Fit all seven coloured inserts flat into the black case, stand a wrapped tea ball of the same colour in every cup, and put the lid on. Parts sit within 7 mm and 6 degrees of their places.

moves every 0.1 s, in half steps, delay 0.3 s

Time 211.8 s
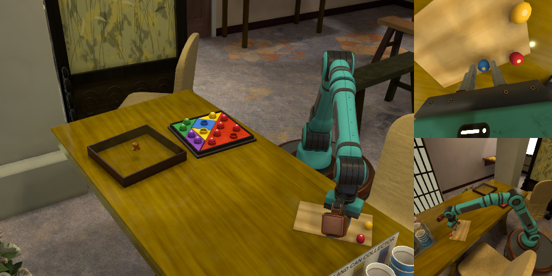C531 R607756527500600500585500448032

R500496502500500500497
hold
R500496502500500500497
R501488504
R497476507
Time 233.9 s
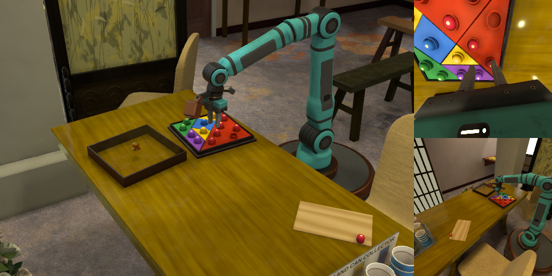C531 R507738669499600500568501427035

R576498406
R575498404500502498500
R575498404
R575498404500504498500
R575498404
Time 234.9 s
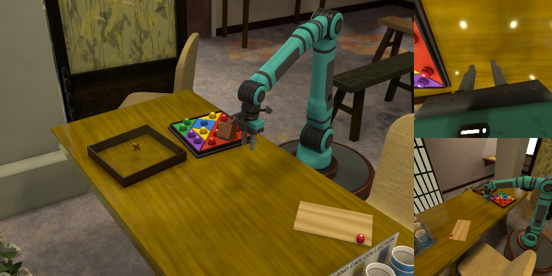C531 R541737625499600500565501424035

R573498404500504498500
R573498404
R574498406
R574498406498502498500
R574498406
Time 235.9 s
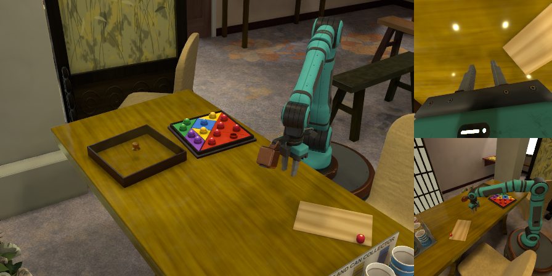C531 R574738580499600500562501422035

R574496408498502500500
R574496406500502498500
R574498406500504498500
R574498406
R574506408
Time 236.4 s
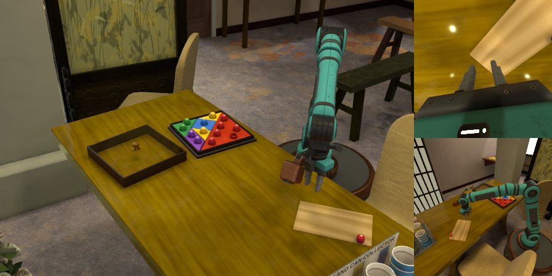C531 R591738558499600500561501421035

R574514408498502500500
R574530406
R572538409500504500500
R564544420
R553544435500502498500
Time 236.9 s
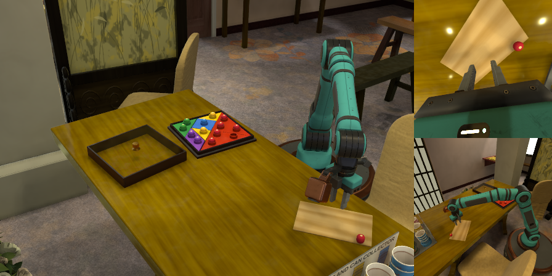C531 R608739536499600500559501419035

R537536458
R520526476
R509512492
hold
hold
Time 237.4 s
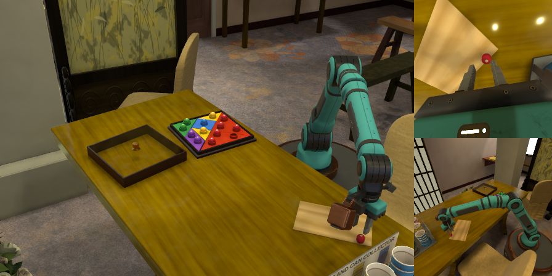C531 R621749519499600501558501418035

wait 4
R499496504
hold
hold
hold
R499504504500502500500
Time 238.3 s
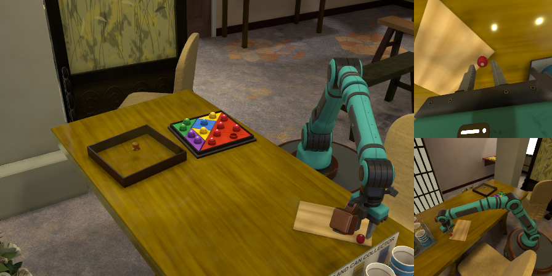C531 R622751517500600501558501418035

R499514506
R499520506
R501520504
R500512502
R500506502
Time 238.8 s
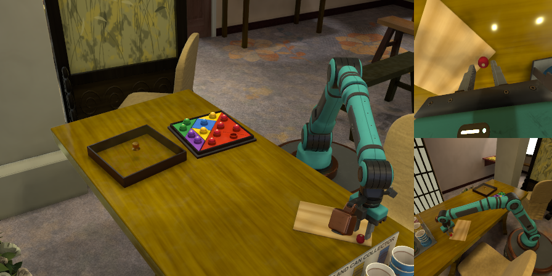C531 R622753518500600501557501418035

R500502502
hold
hold
R500496502498500500497
hold
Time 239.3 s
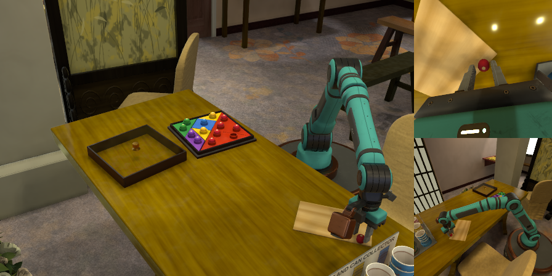C531 R622756518500600501557501418035

R500496502500500500497
hold
R500498502500500500497
hold
R501496504498500500497
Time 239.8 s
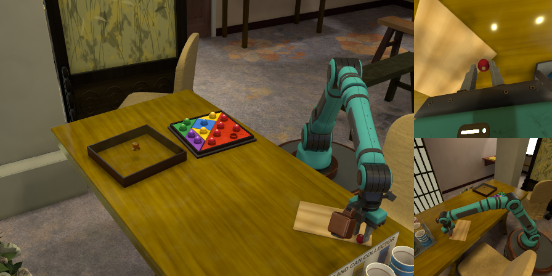C531 R622756518500600500557500418029

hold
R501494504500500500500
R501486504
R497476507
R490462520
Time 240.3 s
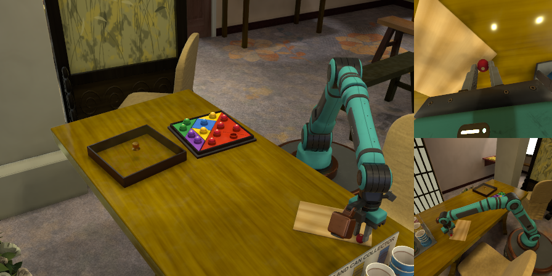C531 R622756518500600500557500418025

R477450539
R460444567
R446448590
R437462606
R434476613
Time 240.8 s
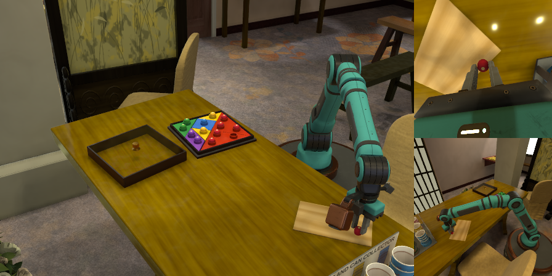C531 R620749522500600500557500418025

R433488615
R433494615
R433496615
R433498615
R433496617
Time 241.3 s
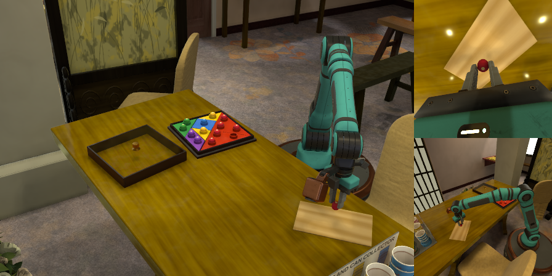C531 R605743546500600500557500418025

R433496615
R433496615
R433498615
R433498615
R431496615
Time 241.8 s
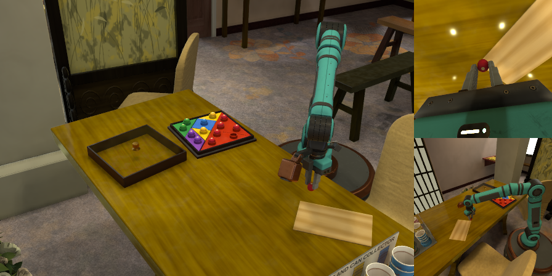C531 R590743572500600500557500418025

R431496615
R433496617
R433498617
R433496615
R431498615
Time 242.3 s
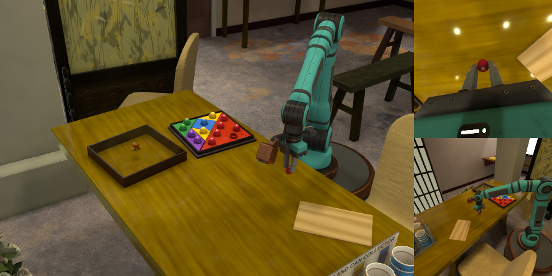C531 R574743599500600500557500418025

R433496615
R433496615
R433496615
R430498613
R431498615
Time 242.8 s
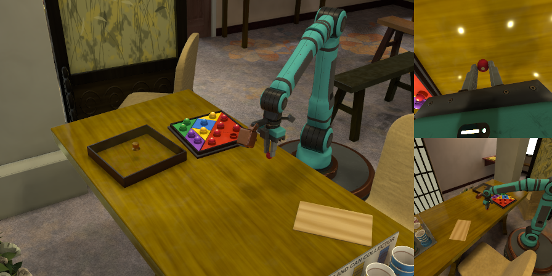C531 R559743625500600500557499418025

R430498613
R433498615
R432498613
R432500613
R437506604
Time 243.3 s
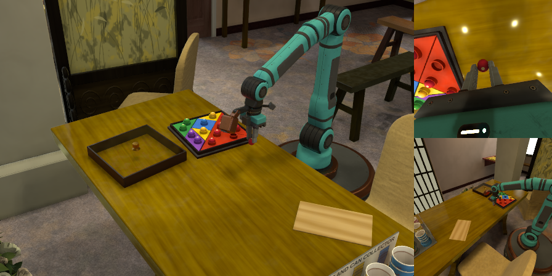C531 R543743651500600499557499418025

R446510590
R463512562
R478510535
R490506514
hold
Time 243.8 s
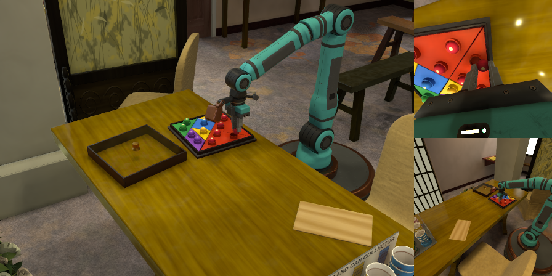C531 R529745674500600499557499418025

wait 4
R502498500
hold
hold
R502498500
hold
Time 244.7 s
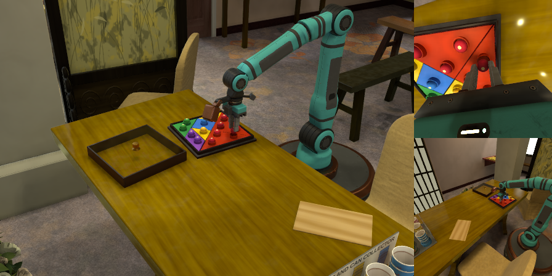C531 R527746677500600500557500418025

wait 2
R500508498
R500518498502500502500
R500524498
R502524500
R502518500
R502512502
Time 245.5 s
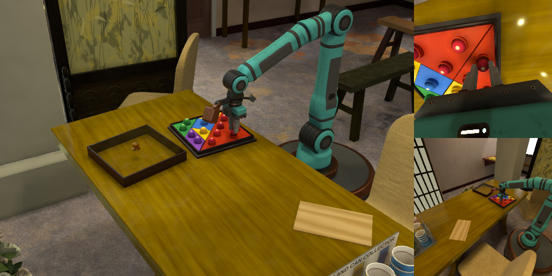C531 R527749676500600501557501418025

hold
R500502502500500500510
hold
hold
R502498500
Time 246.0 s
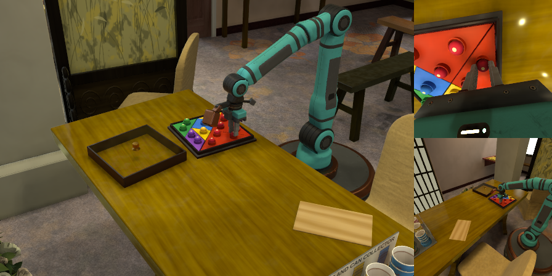C531 R527752676499600501557501418025

hold
R502488500
R500478502
R500460500
R496450499
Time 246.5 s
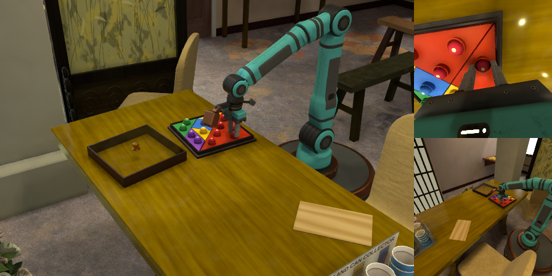C531 R527752676499600501557501418035

R478444492
R455446486500500500506
R424456476
R403468470
R387484465
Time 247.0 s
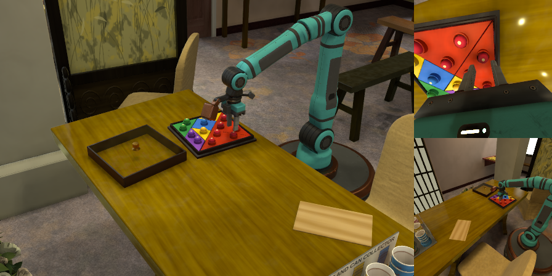C531 R525743675499600501557501418035

R383494462
R383498462
R383498462
R383498462
R383498462498500500500
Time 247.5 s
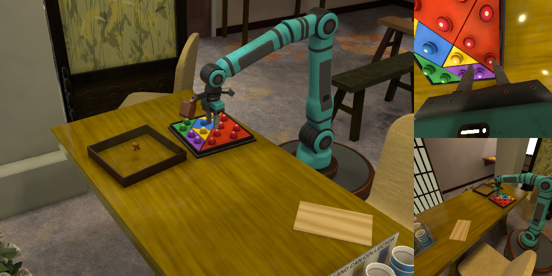C531 R501738668500600501557501418041

R381498462
R381498462
R383498462
R383498462
R383498462
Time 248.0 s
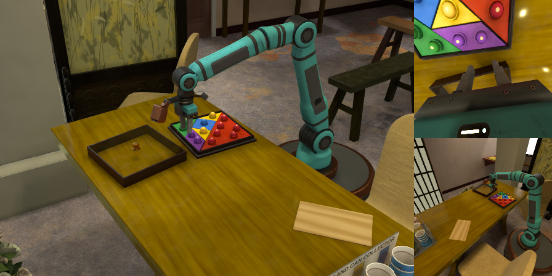C531 R473738659500600501557500418041

R383498462
R383500462
R387502463
R398506467
R413510472500500500500
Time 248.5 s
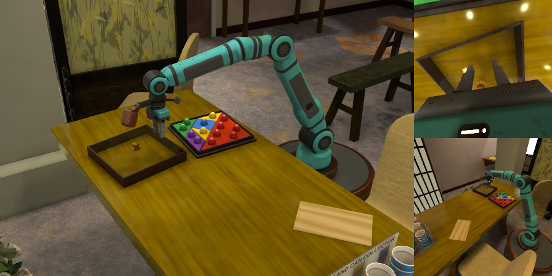C531 R446738650500600500557500418041

R441510481
R467510488
hold
R498498498
hold
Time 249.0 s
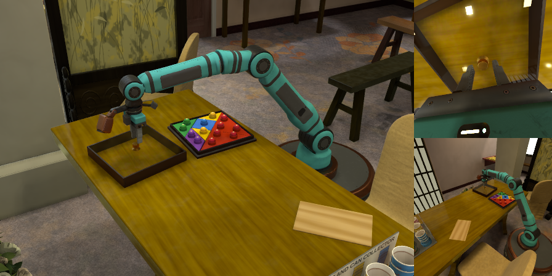C531 R425740644501600501557500418041

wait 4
R504496499
hold
hold
R504506499
R504516499
R504524499498498500500
R502526502
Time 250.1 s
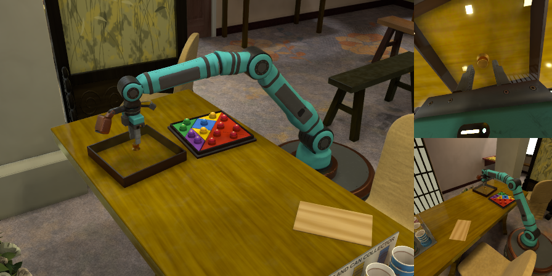C531 R424741644500600500557500418041

R502524502
R502520500
R502514500
R502508500
hold
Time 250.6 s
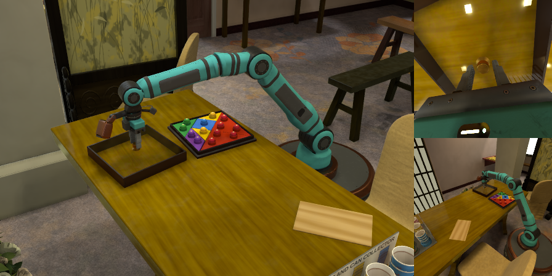C531 R424747644500600500558499418041

hold
R504498499500500502478
hold
hold
hold
